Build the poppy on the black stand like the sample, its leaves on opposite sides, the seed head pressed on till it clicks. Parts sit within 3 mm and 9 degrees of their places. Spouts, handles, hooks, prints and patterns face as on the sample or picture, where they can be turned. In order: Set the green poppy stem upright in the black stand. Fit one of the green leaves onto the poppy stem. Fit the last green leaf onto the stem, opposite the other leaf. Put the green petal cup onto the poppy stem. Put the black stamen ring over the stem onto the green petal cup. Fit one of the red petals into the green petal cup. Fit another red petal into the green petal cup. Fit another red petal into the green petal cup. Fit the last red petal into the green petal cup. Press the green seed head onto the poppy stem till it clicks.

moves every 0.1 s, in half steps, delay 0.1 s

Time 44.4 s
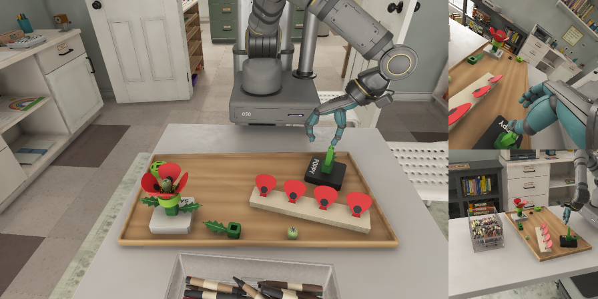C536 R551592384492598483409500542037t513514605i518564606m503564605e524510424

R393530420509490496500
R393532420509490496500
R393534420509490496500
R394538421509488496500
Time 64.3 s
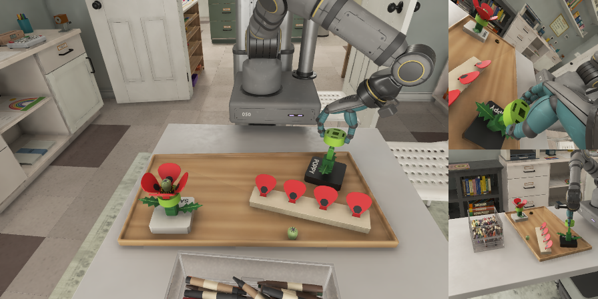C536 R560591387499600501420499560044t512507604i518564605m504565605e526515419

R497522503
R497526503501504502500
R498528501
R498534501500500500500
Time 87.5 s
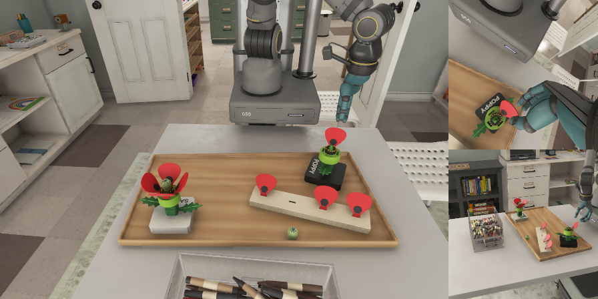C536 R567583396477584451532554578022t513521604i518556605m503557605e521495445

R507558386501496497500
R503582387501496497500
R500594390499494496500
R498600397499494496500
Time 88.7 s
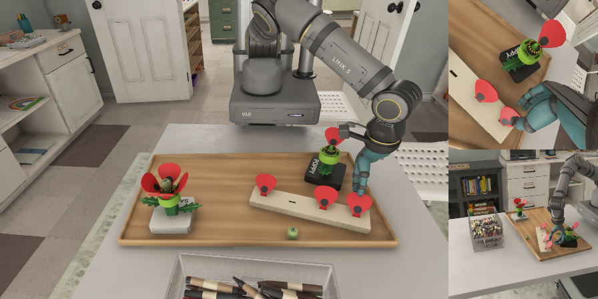C536 R568609358483585451528552580023t513521604i518557605m503557605e524524413

R497504499497500499500t500503500i500498500m500498500
R496508495492500501500t500506500i500496500m500496500
R496514491486502503500
R494524485478502509500t500505500i500496500m500496500
R495530481472502511500t500504500i500496500m500496500
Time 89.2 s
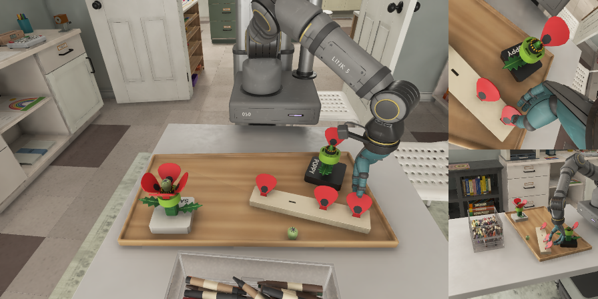C536 R568610358482583448528555578016t513525604i518554605m503554605e524524413

R493528481474502510500t500504500i500496500m500496500
R494522485479500506500t499504500i500496500m500495500
R494514491t499504500i500495500m500495500
R499508496494500502500t500504500i500495500m500495500
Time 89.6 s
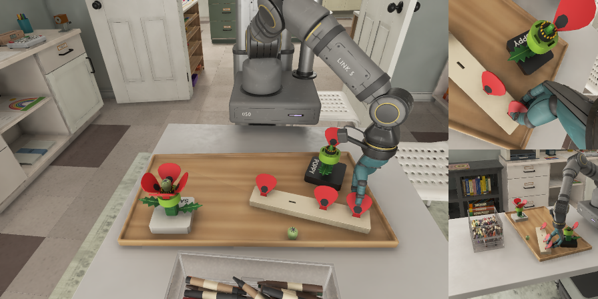C536 R567614354477574436526568569007t513530605i518550605m503550605e528522414

Rt500505500i500495500m500495500e496502500
R498502501t500503500i500495500m500495500
Rt500505498i500498499m501499499
Rt501510496i500495497m501499498
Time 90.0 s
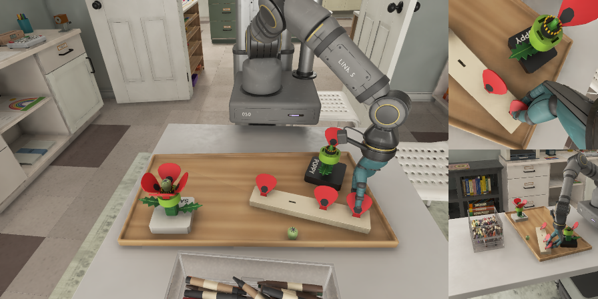C536 R567615354476572435525570567000t513532605i518545606m503545606e528523414

Rt502515494i499493496m501498498
Rt502513495
R500496500i499492497m500495498
R500490500t501512495
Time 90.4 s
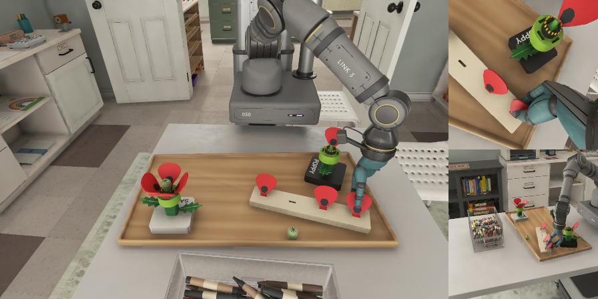C536 R566614354476572435525569567000t513534604i517545605m504546605e527523414

R498478501500502500500
R499470503500506500500
R498464507502516499500
R502460510502530499500
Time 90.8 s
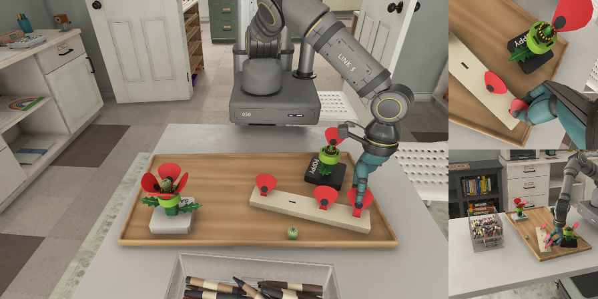C536 R566611354475572435526569567000t513535604i517545605m503545605e527521415

R503462518504546499500
R505464524503556497500
R505468530505562496500
R504470533505564496500
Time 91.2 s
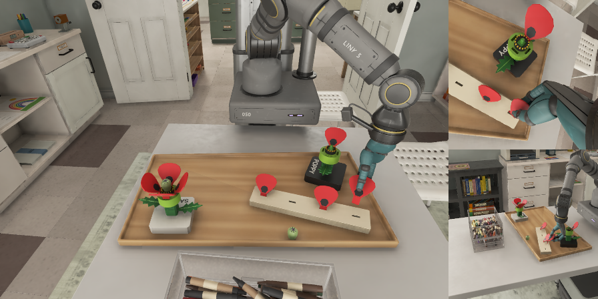C536 R567604357460573445544568559000t513535604i517545605m503545605e529518417

R502474533505566496500
R503474535505566496500
R503476535504564494500
R501474534504564494500
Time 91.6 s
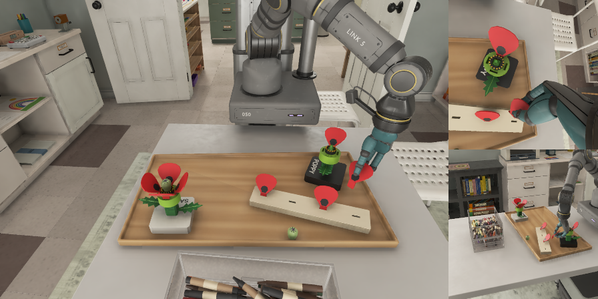C536 R567599364444576466565565539000t513535604i517545605m503545605e530515419

R501476534502564495500
R499476537502566495500
R499478537502566495500
R499480537502566495500
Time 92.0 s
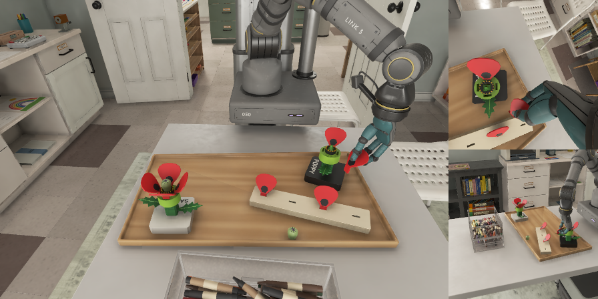C536 R567595371438578489577563513000t513535604i517545605m503545605e530511423

R499480537500564494500
R499482537500564494500
R498484537500562494500
R497488536500558496500
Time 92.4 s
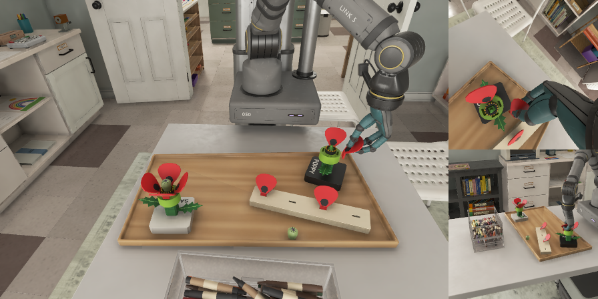C536 R568591378442580513578560483000t513535604i517545605m503545605e530506428

R498494529499548496500
R497498520499534496500
R497502510499520498500
hold
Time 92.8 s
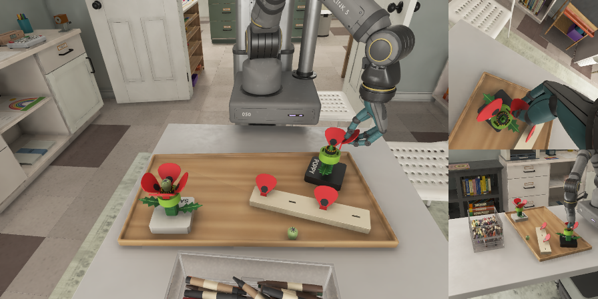C536 R568590383449582527572558462000t513535604i517545605m503545605e530502433

hold
hold
R498504501499498498500
R496508501500496494500
R494514502499494492500
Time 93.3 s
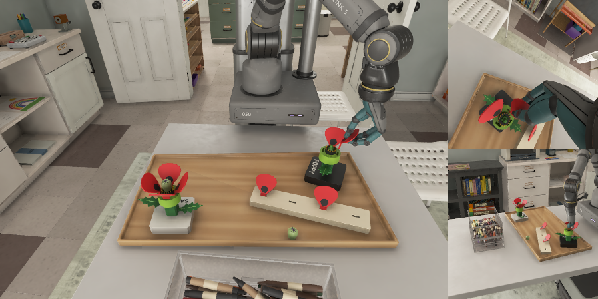C536 R568590383450582528571558460000t513535604i517545605m503545605e529502434

R494516500498494490500
R494518502498494490500
R496518500499496492500
R496518501500496494500
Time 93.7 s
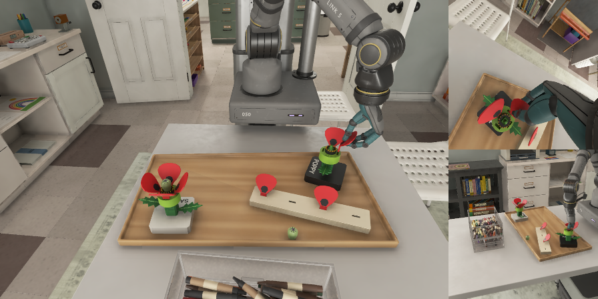C536 R567592384453584526575554462000t513535604i517545605m503545605e528501434

R498516501
R498516501
R498518501
R496522501
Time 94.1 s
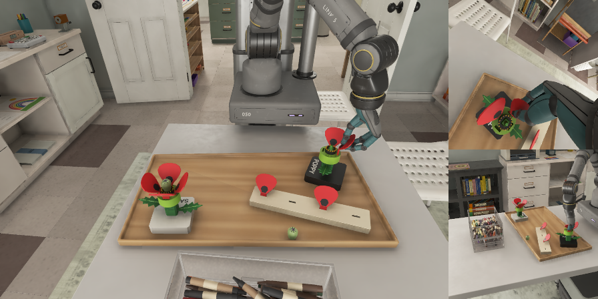C536 R567594384455586525577552463000t513535604i517545605m503545605e527502433

R494526502
R493524503
R492522501
hold
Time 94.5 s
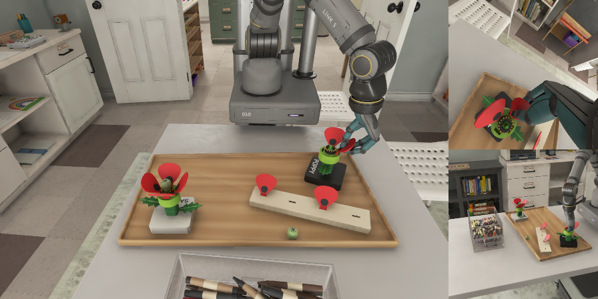C536 R567597384455586525578551463000t513534604i517545605m503545605e527503432

R494512500
hold
hold
hold
R492506501t500506498i500496498m500498499
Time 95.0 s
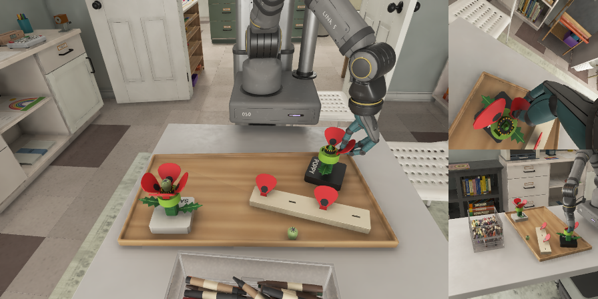C536 R567598384455586525578551463000t513535604i517544605m503544604e527503432

R492504501t500501500i500501500m500500501
R492502501t500499500m500501500
R494502500t500498500i500502500m500502500
R499494498t500498500i500502500m500502499
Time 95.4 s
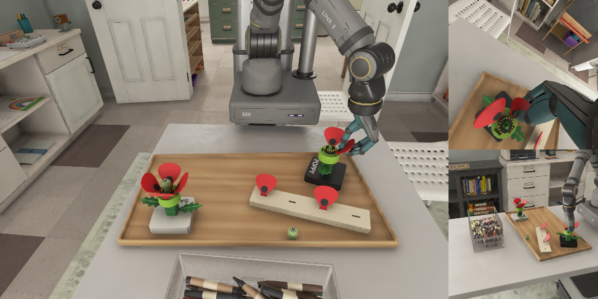C536 R567598384455586525578551463000t513533604i517546605m503546605e527503432

R507484495t500497500i500503500m500503500
R515468490502496499500t500491500i500509500m500509500
R519458484502488499500t500491500i500509500m500509500
R516460474506474500500t500492500m500508500
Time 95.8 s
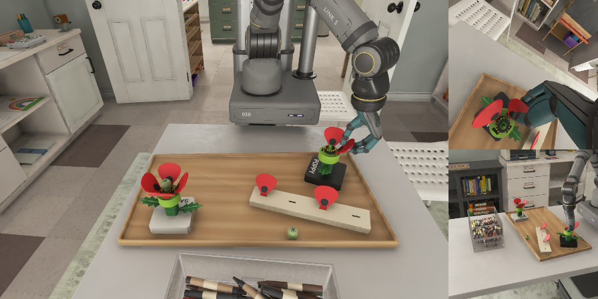C536 R568594383455586525578552464011t513528604i517552605m503551605e527502433

R505472470511462500500
R492496464514450499500
R482514464517442500500
R477530464515438500500
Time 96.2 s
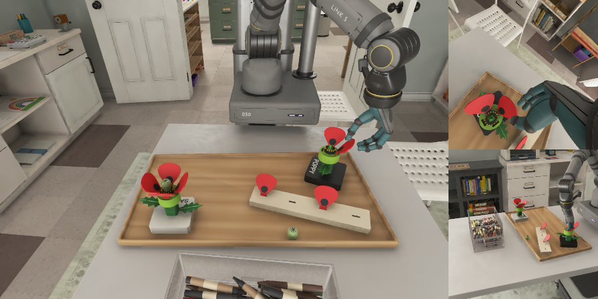C536 R569590378450584519584553486022t513522604i517557605m503557605e527506428

R473536465516438502500
R474540467515440505500
R474542472516440507500
R475544473514438507500
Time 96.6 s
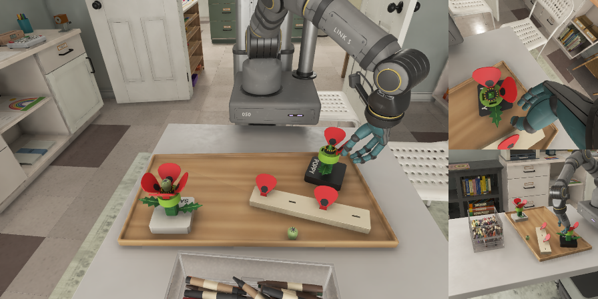C536 R565595372444582508581554522022t513522604i517557605m503557605e527515419

R475544473514438507500
R473544474513438510500
R473544476513438510500
R474544478511440513500
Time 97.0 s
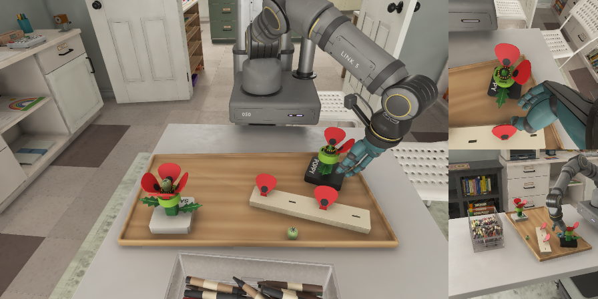C536 R560602366440579493565554554022t513522604i517557605m503557605e530524413

R475540480509444512500
R479534485506456510500
R485524489503468507500
R491514495501482504500
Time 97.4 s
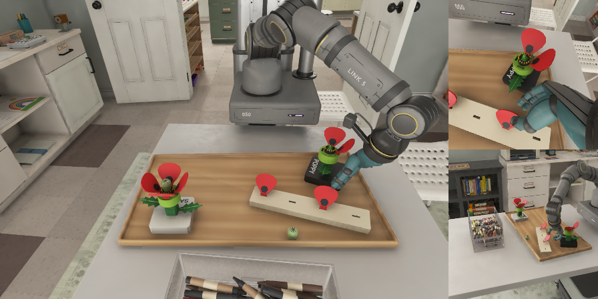C536 R556609363439576478541554573022t513522604i517557605m503557605e534531410

R495506498
hold
hold
hold
R495508498495500504500t500502500i500498500m500498500
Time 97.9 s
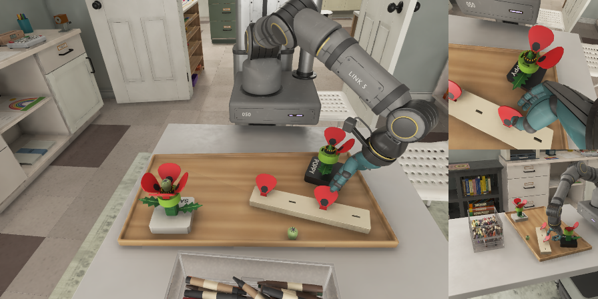C536 R555610362439576475536554576022t513522604i517557605m503557605e534531410

R490514495488498509500t500504500i500496500m500496500
R482522492482496514500
R479526489478494515500t500503500i500496500m500496500
R479526489480492514500t500503500i500496500m500496500
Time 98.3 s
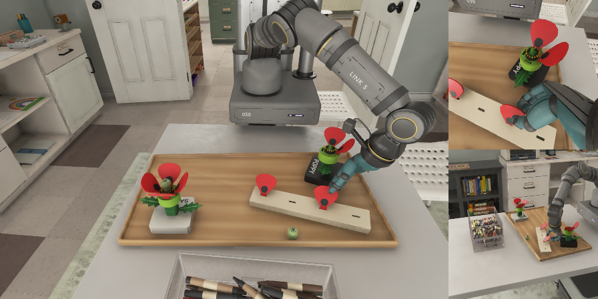C536 R554611361437572471533559573016t513525604i517554605m503554605e535531410

R482522492484494513500i500496500m500496500
R488514496490496508500t500503500i500495500m500496500
Rt500503500i500495500m500496500
R497502499t500503500i500495500m500496500
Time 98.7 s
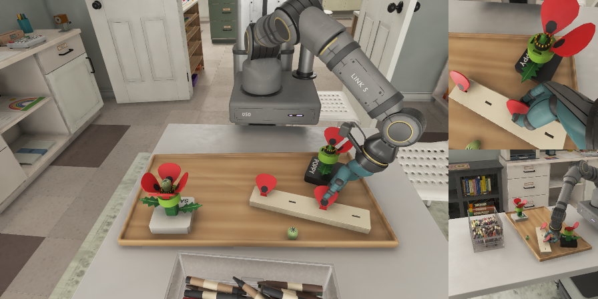C536 R551615360432563462526569568009t513528604i517549605m503550605e536530411

Rt500503500i500495500m500496500
Rt500503500i500495500m500496500
Rt500503500m500496500
Rt500501500i500498499m501500500
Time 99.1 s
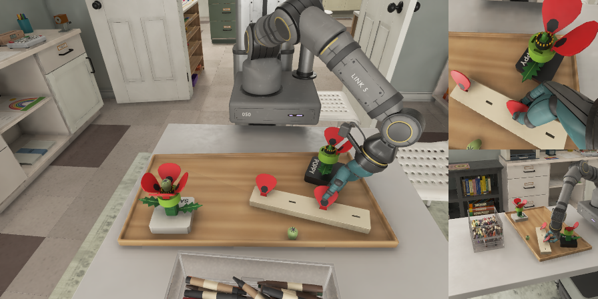C536 R551615359432562461525569567001t513531604i518544606m503545605e536530411

Rt500506498i500495498m500499499
Rt501512496i499493497m500498498
Rt502514495i499493497m500497498
Rt502515494m500496498
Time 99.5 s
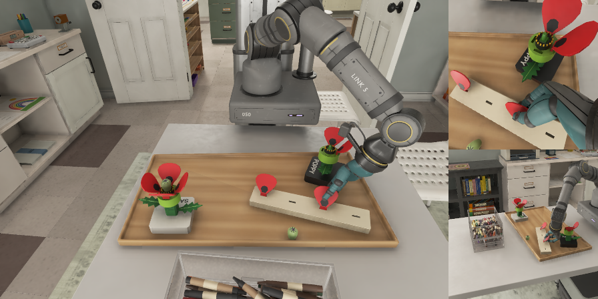C536 R551615359432563461525569567000t513531604i518541605m503544605e536530411

Ri500493497m500496499
Rt502515495
Rt502514495
hold
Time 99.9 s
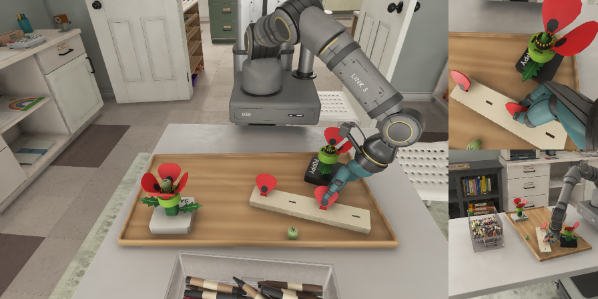C536 R551615359432563461525569567000t512531604i518540605m503543605e536530411

hold
R498496501e494496500
R498490501e492492501
R497476499
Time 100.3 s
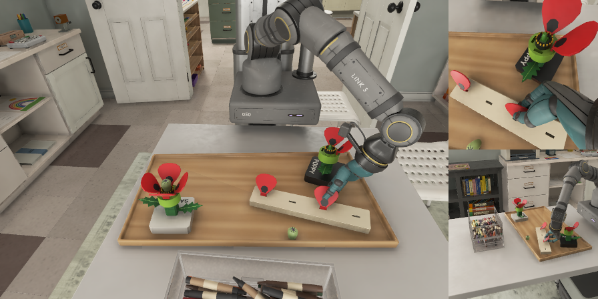C536 R551614359432563461525569567000t512531604i518540605m503543605e536530411

R499460498
R497440497500496500500
R496424501502490499500
R495420510503476501500
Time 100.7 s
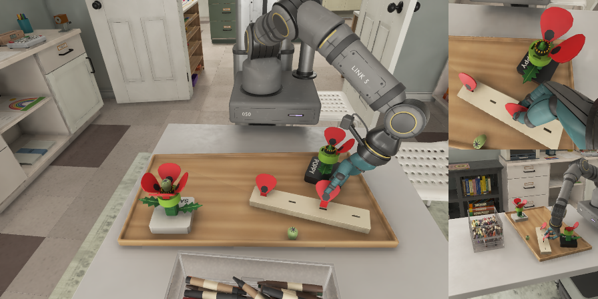C536 R551608359433563461525569567000t512531604i518540605m503543605e535527412

R496424523504462500500
R495436536506448500500
R494446545508440499500
R495456552509434501500
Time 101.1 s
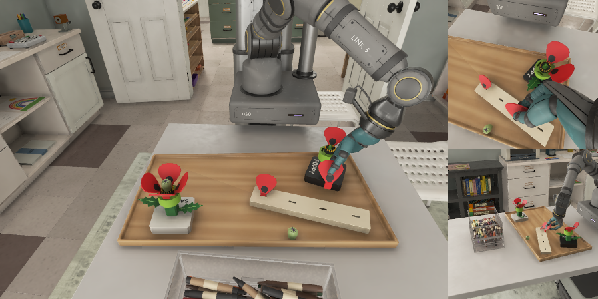C536 R551595362441564450512568572000t512531604i518540605m503543605e532516418

R496464555507432502500t503515495i499495498
R496470560507432502500
R496476562507434502500
R497482563508434503500
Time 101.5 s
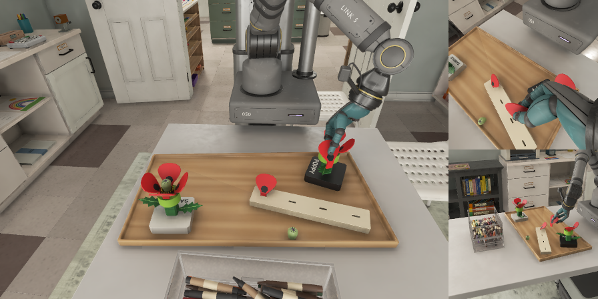C536 R551588370464566434482565574000t513531604i518540605m503543605e527504430

R497488563508434503500
R497496563509434505500
R496504562507434506500
R497516557507436506500
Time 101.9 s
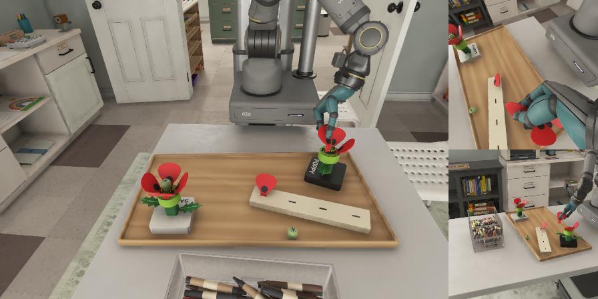C536 R551585381491568428453561564000t513531604i518540605m503543605e526495445

R498524548504440505500
R497528536504452505500
R499524524503464503500
R498516512
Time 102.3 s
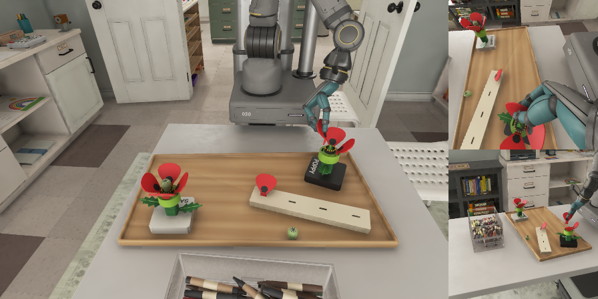C536 R552588390514570430432558544000t513531604i518540605m503543605e528491459

hold
hold
hold
Rt503515494
hold
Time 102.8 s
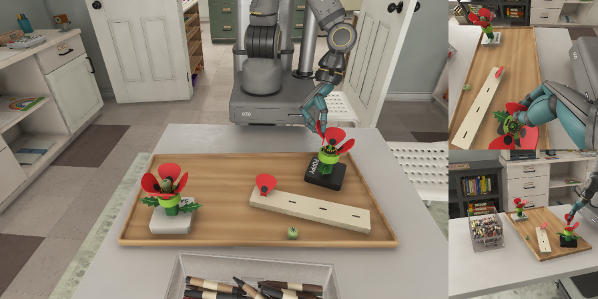C536 R552589392520571433428557539000t513531604i518541605m503543605e529491461

R501504497
hold
Rm501496497
hold
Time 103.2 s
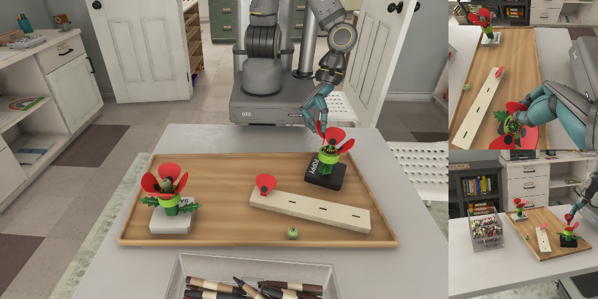C536 R552589392519571433428557539000t513532604i518541605m503543605e529491461

R499504498
hold
R499506498
R499508498
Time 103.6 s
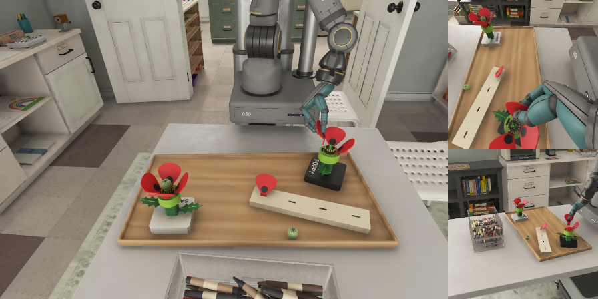C536 R552590392519571433428557539000t513532604i518541605m504543604e529491461

R499512498501504497500
R498518501502508493500
R498522501501512491500
R498522501502510493500
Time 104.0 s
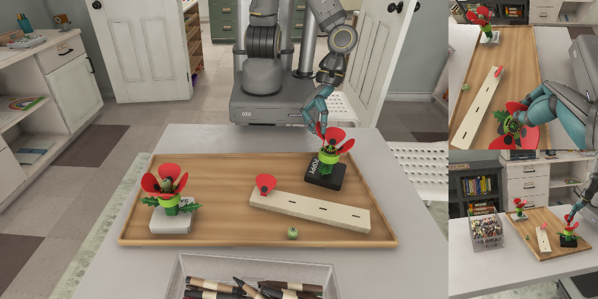C536 R552591392519571433429558541000t513532604i518541605m504543604e528491459

R500522500500508496500
R499520498
R499518498499502498500
R499518498
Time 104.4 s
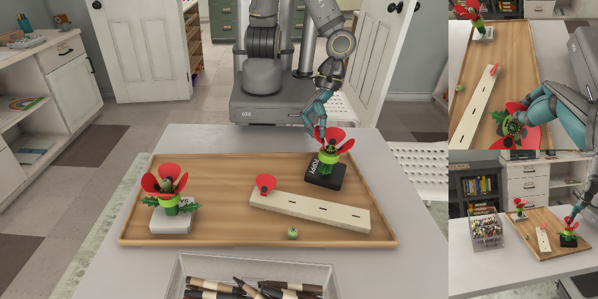C536 R552594392518571432433560544000t513532604i518541605m504543604e527492456

R501520497
R501524497
R503526497m500497499
R503524497
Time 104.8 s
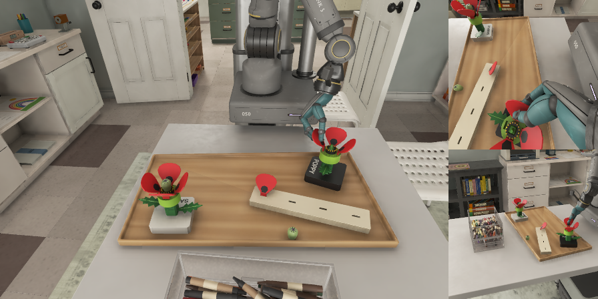C536 R552596392518570431434560544000t514532604i518541605m504542604e526493453

R503522497
hold
hold
hold
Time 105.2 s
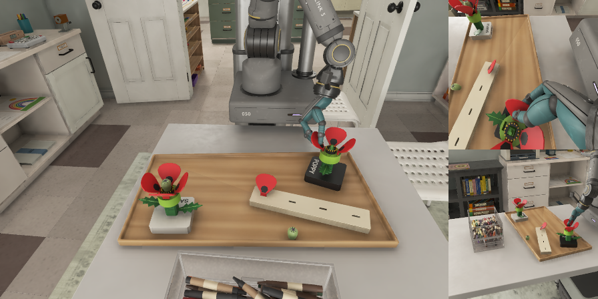C536 R552598392518570431434560544000t515531604i518541605m504542604e526493450

R502508495t500512496i499495498m500499500
R502506495t500504499i500498500
R502504495t500499500i500501500m500501500
Rt500499500
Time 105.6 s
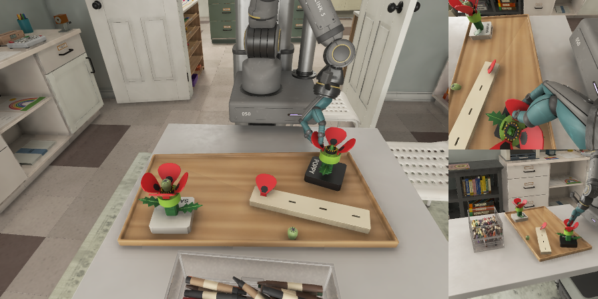C536 R552598392518570431434560544000t515531604i518541605m504542604e526493450

R499498503t500498500i500502501m500502500
R495488510502504499500t500498500i500502501m500503500
R488466518504512499500t500494500i500507500m500506500
R479452519507522495500t499490500i499514500m500511501
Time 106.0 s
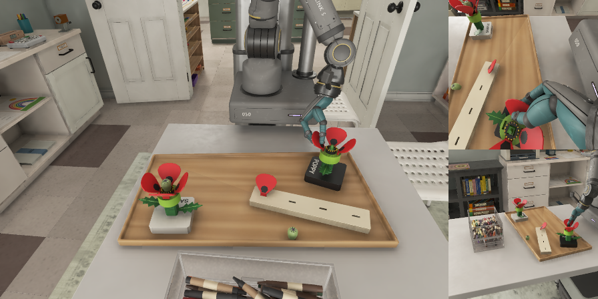C536 R553598392518571432434560545003t515529604i518544606m504544604e526493452

R464448506512536491500t498493500m500511501
R449460490516548485500t498497500i500509500
R433488471517556483500
R423514457517560483500
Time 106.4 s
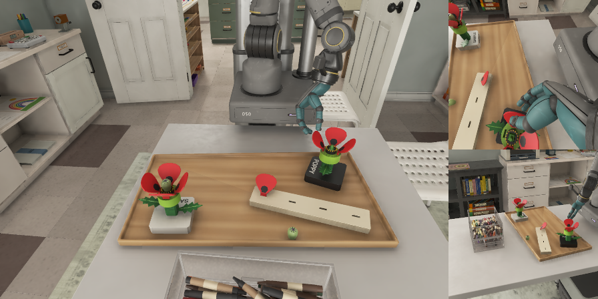C536 R547589394509574433446560559022t514521604i518557606m504556605e529491463

R421540452516562481500
R422552449513562480500e434528410
R426562449511560479500
R429566451508560477500
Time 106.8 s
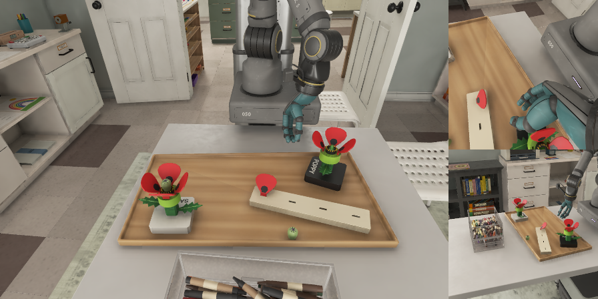C536 R534593387495580440478558579023t513521604i518557606m504557605e521493451

R434568453506558478500
R442566456505556479500
R456554466502544484500
R471540475501532487500
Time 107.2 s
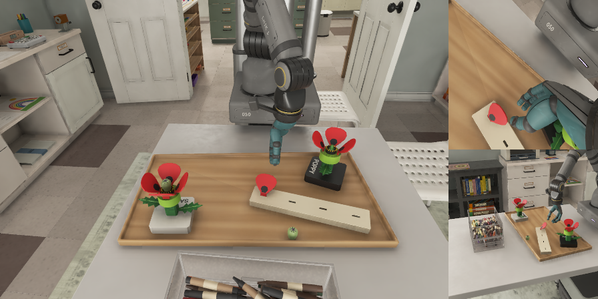C536 R522604379486584447514554583023t513521604i518557606m504557605e510501438

R483522485
hold
hold
hold
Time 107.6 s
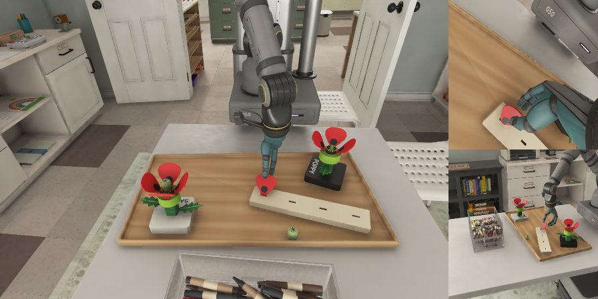C536 R518609376484585450529553580023t513521604i518557606m504557605e506505434

hold
hold
hold
R501502502
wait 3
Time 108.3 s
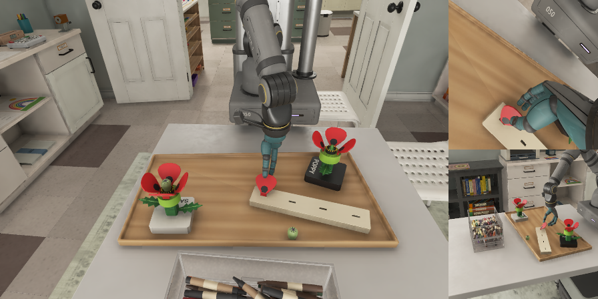C536 R518609376484585450528553580023t513521604i518557606m504557605e506505434

R499508496494502502500t499503500i500495499m499498500
R496516491487504505500t499506500i500493499m499495500
R494526485478504509500
R493530481472504511500t500505500i500495500m500495500
R493528483474502510500t500505500i500496500m500495500
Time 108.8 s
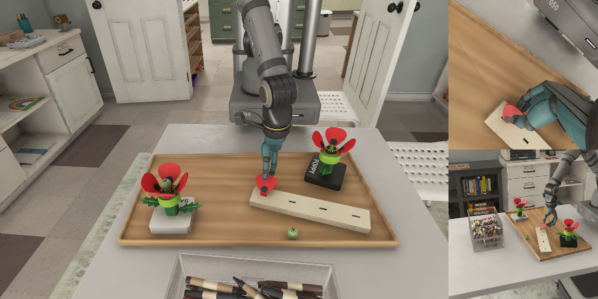C536 R518611375481581445528558576014t512526605i518551605m503553605e507504434

R494522485480502508500t500504500i500496500m500495500
R496514491t500505500i500495500m500495500
R499508496494500502500t500505500i500496500m500495500
Rt500505500i500495500m500495500
